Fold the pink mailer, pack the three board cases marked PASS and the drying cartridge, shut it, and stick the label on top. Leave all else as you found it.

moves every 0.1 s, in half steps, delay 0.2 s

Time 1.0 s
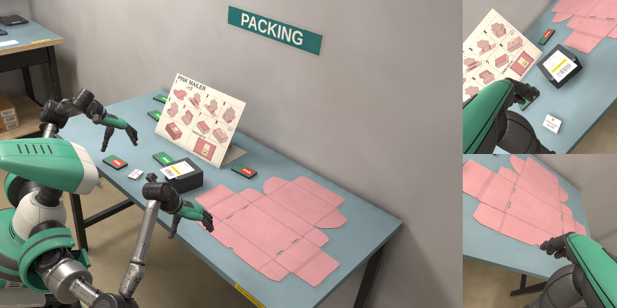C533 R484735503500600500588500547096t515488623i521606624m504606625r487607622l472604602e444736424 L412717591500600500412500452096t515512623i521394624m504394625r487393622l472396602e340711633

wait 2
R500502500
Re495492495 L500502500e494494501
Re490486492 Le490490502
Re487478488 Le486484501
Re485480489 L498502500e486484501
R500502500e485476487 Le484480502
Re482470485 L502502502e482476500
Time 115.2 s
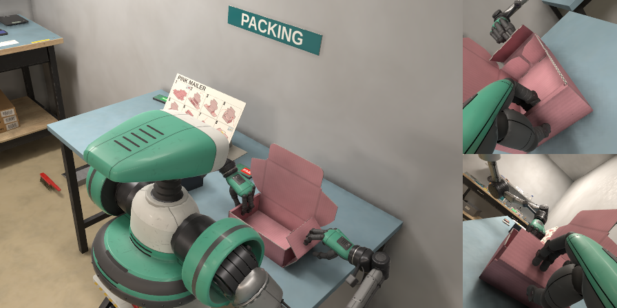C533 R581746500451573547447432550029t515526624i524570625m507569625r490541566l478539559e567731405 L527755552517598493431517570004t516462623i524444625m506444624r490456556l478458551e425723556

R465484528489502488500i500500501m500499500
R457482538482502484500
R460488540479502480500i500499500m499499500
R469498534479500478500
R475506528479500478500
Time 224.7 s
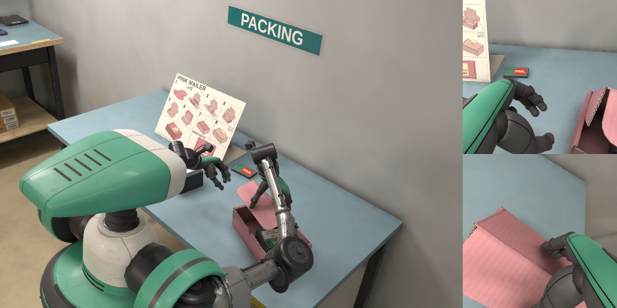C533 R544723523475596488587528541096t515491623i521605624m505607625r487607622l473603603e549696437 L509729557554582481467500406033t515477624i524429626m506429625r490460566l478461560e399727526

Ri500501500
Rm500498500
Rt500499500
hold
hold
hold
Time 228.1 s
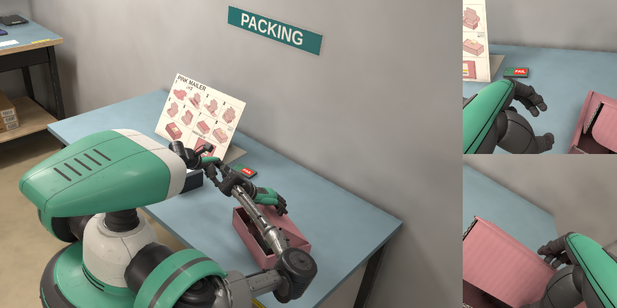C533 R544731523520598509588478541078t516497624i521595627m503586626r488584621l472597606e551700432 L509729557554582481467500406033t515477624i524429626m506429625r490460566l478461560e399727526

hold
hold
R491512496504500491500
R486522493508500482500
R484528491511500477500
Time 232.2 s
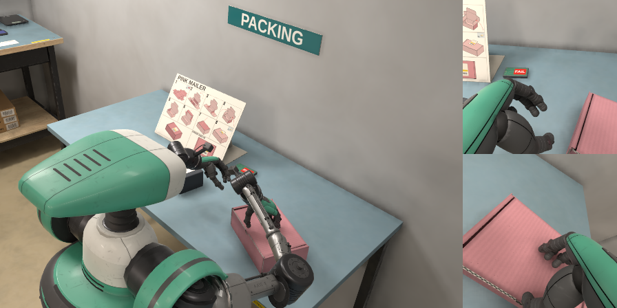C533 R539742521489599497590511543068t519514621i522600626m506593625r488586621l472597606e550705431 L508729557554582481467500406033t515477624i524429626m506429625r490460566l478461560e410739516

Ri501505498
hold
hold
R507474486497496505500t496490503i498487502m498497501r500505500l500496502 L468500511516504498500i500501500
R521438473498490502500m498496501 L433502521530506497500
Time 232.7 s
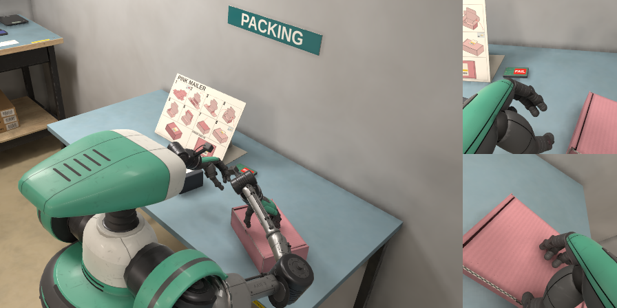C533 R539742521489599497590511543071t519514621i523606624m506593625r488586621l472597606e550705431 L508729557554582481467500406033t515477624i524429626m506429625r490460566l478461560e417743510

R545426453504480499500t497492502i498488501e543472443 L410502526538508496500
R561448433507470494500m500499499e553480408 L409500524540508495500
R576470420508464492500m500500499e552490382 L411500524540508495500
R580480419508462492500i500499500e542494374 L413500523540508495500
R580482419508462492500m500501500e529490371 L413502525538508496500
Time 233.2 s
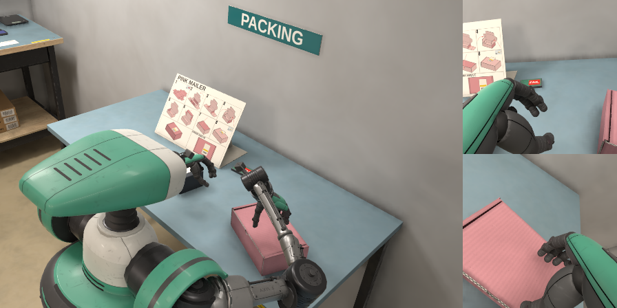C533 R546731513491600497584509554072t515503624i521591626m504589626r488591621l472593608e557701421 L493729563556583498462523410033t515477624i524430626m506429625r490460566l479461560e400745505

R578484419508462490500e518488371 L412504528538508496500
R578482419508462490500e508482371 L410502528540508495500
R578484419508462490500 L410504526540508495500
R581480421508462492500 L411504526540508495500
R576482426508464492500 L412504528538508496500
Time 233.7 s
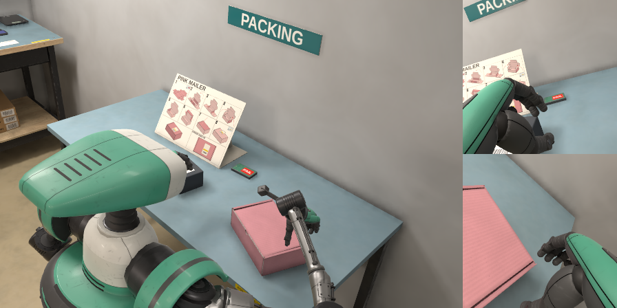C533 R567727493499600502561499579072t515503624i521591626m504590625r488591621l472593608e564699389 L471729570559578521457552426033t515477624i524430626m506429625r490460566l479461560e377743491

R551488452507476494500 L414506527536506496500e433448464
L418504528536504496500e475484461
R502500500 L418504528536504496500e526532453
L418504528538508496500e563562459
L440502517530508495500e556550477
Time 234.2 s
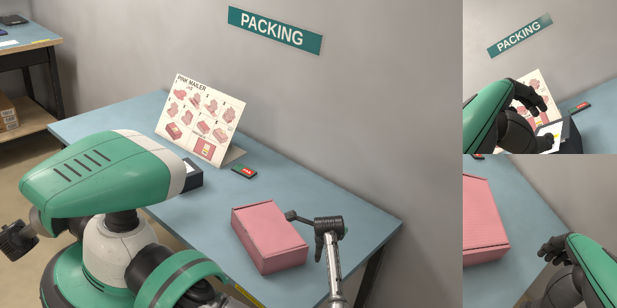C533 R581723479503600509540490591072t515503624i521590626m504590625r488591621l472593608e561694369 L450729577563566540455574450033t515477624i524430626m506429625r490460566l479461560e361733480

L473500506e529524492
L496498501
hold
hold
L500500500
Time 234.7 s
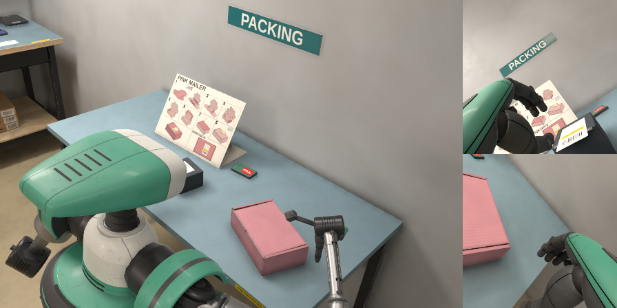C533 R581723479503600509541491591072t515503624i521590626m504590625r488591621l472593608e561694369 L438730581567556549455583467033t515477624i524430626m506429625r490460566l479461560e370742474

hold
R500502498
hold
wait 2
L518534516502500500500
L536568531503500497500
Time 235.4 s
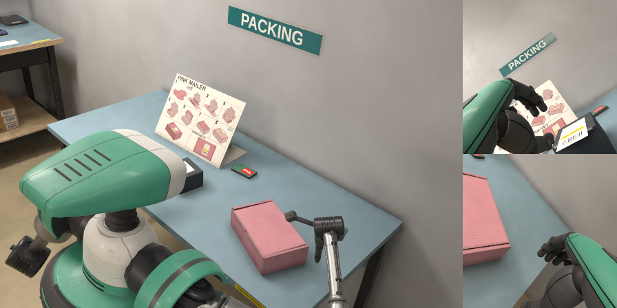C533 R581724479503600509541491591072t515503624i521590626m504590625r488591621l472593608e561694369 L438730581567556549455583467033t515477624i524430626m506429625r490460566l479461560e370742474

R500500502 L550584540503500497500
L550574540503498497500
L545552537
L540530532
L532510526e515500530
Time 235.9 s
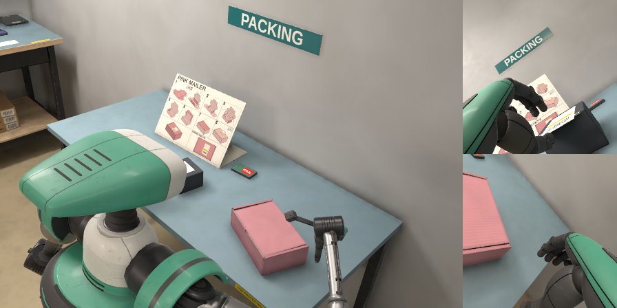C533 R581724479503600508541491591072t515503624i521590626m504590625r488591621l472593608e561694369 L446744588568553551457585469033t515477624i524430626m506429625r490460566l479461560e382749479

L525504519
L512502510
L505500503
hold
hold
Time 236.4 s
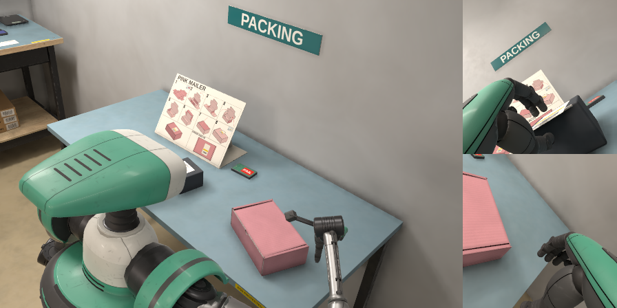C533 R581724479503600509541491591072t515503624i521590626m504590625r488591621l472593608e561694369 L454748594568553551457585469033t515477624i524430626m506429625r490460566l479461560e387750485

hold
Lt500495500i500506500m500505500
hold
Li500506500m500505500
Lt500496500i500506500m500505500
Lt500496500i500506500m500505500
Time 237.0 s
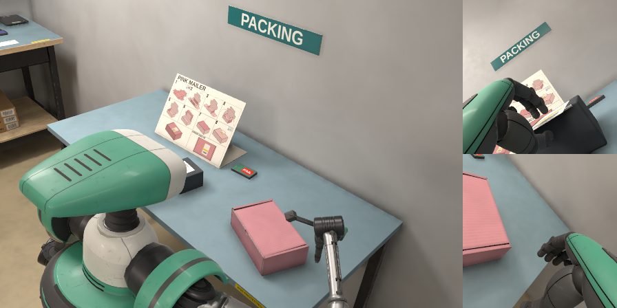C533 R581724479503600509541491591072t515503624i521590626m504590625r488591621l472593608e561694369 L454748594568553551457585469024t515473624i524435626m506433625r490460566l479461560e387750485

Lt500496500i500506500m500505500
Lt500496500i500506500m500505500
Lt500496500i500506500m500505500
Lt500496500i500507500m500505500
Lt500496500i500502499m500505500
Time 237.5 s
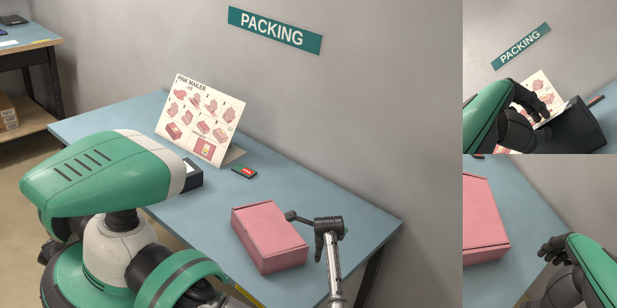C533 R581724479503600509541491591072t515503624i521590626m504590625r488591621l472593608e561694369 L454748594568553551457585469010t515467624i524443626m506441625r490460566l479461560e387750485

Lt499496500m500505500
Lt499495500m500505500
Lt500496499i499506499m500503499
Lt502487495i498510498m500506496r500500497l500499498
Lt502480491i497513495m499511493l501500497
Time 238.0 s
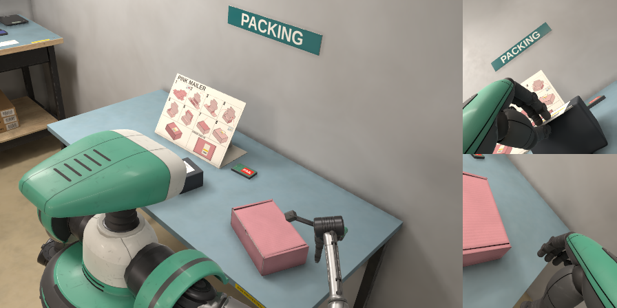C533 R581724479503600509541491591072t515503624i521590626m504590625r488591621l472593608e561694369 L454747594568553551457585469003t515464625i524446625m506446627r490460566l479461560e387750485

Lt502480491i496513494m499512493r500500497l501499497
Lt502483493i496513494r500500497l501499497
Lr500500497
Lr500500497l500500498
Lr500500497l500500498
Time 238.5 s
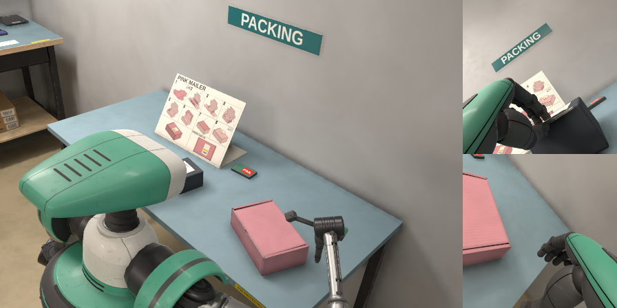C533 R581724479503600509541491591072t515503624i521590626m504590625r488591621l472593608e561694369 L454747594568552551458585469000t515459623i523447626m506447625r490460562l479460556e387750485

L500506500l500500498
Lr500499497l500499498
hold
hold
Lr500499499l500499499
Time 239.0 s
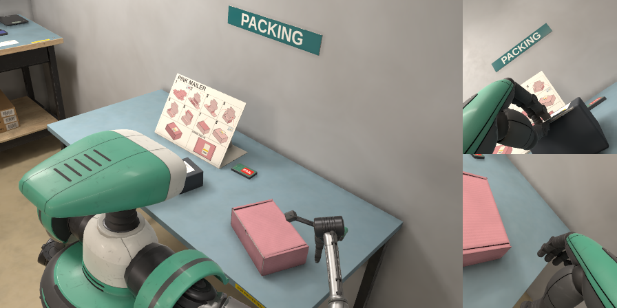C533 R581724479503600509541491591072t515503624i521590626m504590625r488591621l472593608e561694369 L454747594568552551458585469000t515459623i523448626m506447625r490459558l478459553e387750485

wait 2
L500500502r499499499
L502492502
L503486503
L503482503
L505476503
L505470503
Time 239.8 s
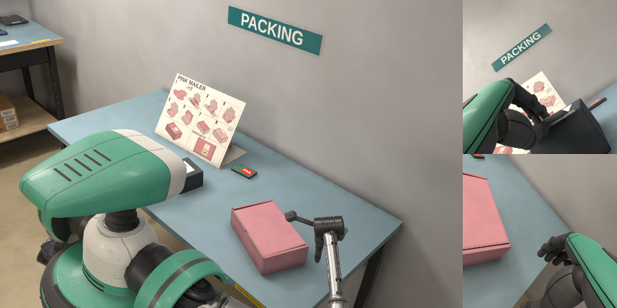C533 R581724479503600509541491591072t515503624i521590626m504590625r488591621l472593608e561694369 L454745594568553551457585469000t515459623i523448625m506448624r490458556l478458551e387749485

L505468505
L508468507
L508466507
L508466507
L507466505
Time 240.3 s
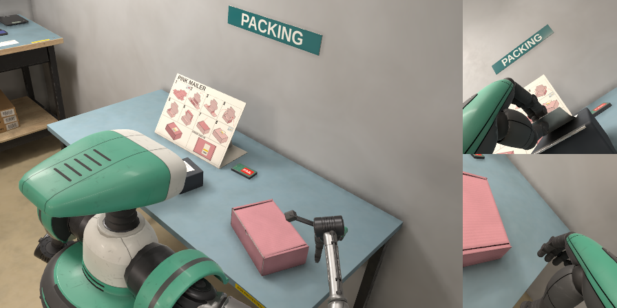C533 R581724479503600509541491591072t515503624i521590626m504590625r488591621l472593608e561694369 L456739595568553551457585469000t515459623i523449625m506448624r490458556l478458551e384747488

L505464503
L500458498e473480516
L496454493e466476514
L502452481498502502500
L512454469497504505500
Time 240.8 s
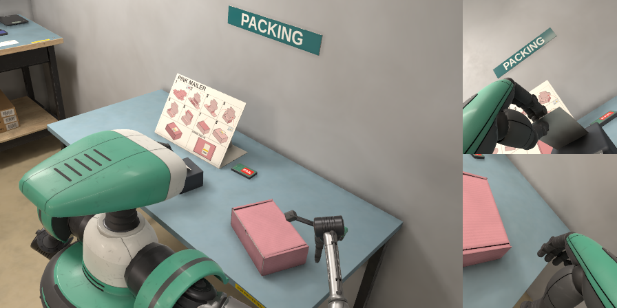C533 R581724479503600509541491591072t515503624i521590626m504590625r488591621l472593608e561694369 L457730596568553551457585469000t515459623i523449625m506448624r490458556l478458551e380744493

L526460453495508507500
L542470441494508510500
L563482433494508510500
L581492429495508507500t503485494i498511496r500499500e501492514
L589496429495508505500e542534503
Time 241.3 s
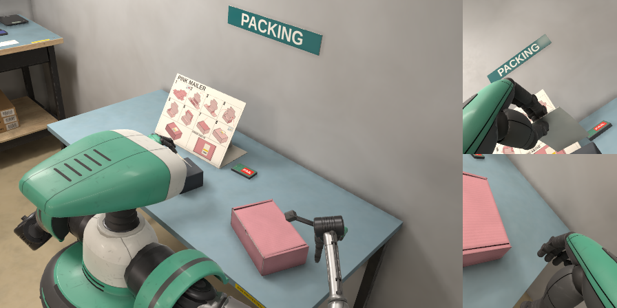C533 R581724479503600509541491591072t515503624i521590626m504590625r488591621l472593608e561694369 L462720587567558547452582468000t515459623i523449625m506448624r490458556l478458551e368734496

L591496431495506505500
L591496431495506507500
L591496431495506507500
L591496431497506507500
L591496431497506507500
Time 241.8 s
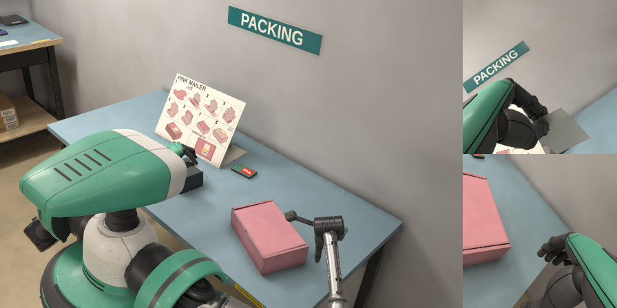C533 R581724479503600508541491591072t515503624i521590626m504590625r488591621l472593608e561694369 L483719570566563541445577468000t515459623i524449626m506448624r490457556l478458551e377740497

L591496431495506507500
L591496431495506507500e592530492
L591496429497506505500
L583496432497506505500
L554496455
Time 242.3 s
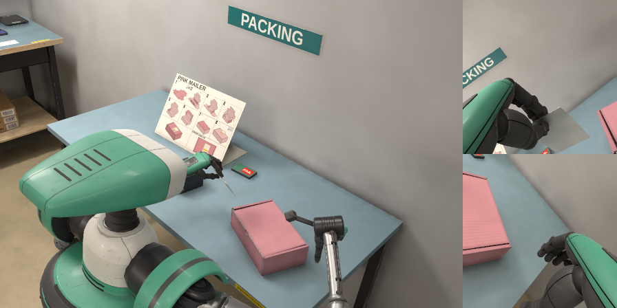C533 R581724479503600508541491591072t515503624i521590626m504590625r488591621l472593608e561694369 L506718552564569535440573467000t515459623i524449626m506448624r490457556l478458551e398749496

L521498483498502502500
hold
hold
hold
hold
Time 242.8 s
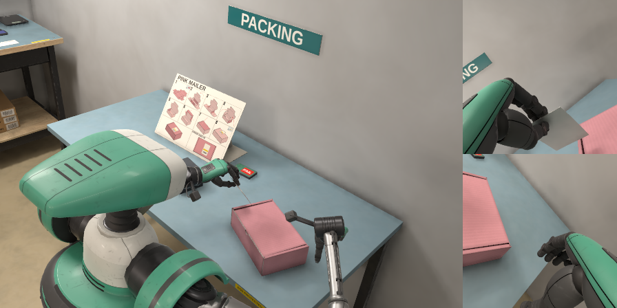C533 R581724479503600509541491591072t515503624i521590626m504590625r488591621l472593608e561694369 L517718543562571533437570468000t515459623i524449626m506448624r490457556l478458551e410751495

hold
L500500500e474486532
Le449466565
Le438450581
L498500502e444444578
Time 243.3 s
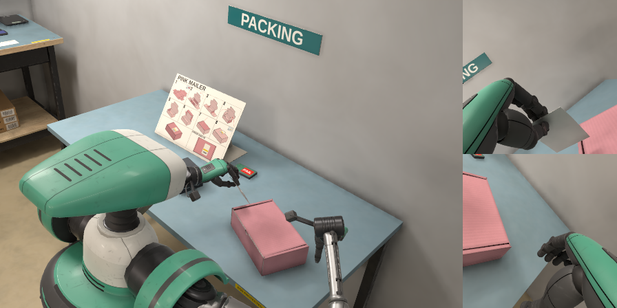C533 R581724479503600509541491591072t515503624i521590626m504590625r488591621l472593608e561694369 L517718543563571533437571468000t515459623i524449626m506448624r490457556l478458551e408751496

Le449438573
Le456434569
Le461428564
Le468428558
Le473426553
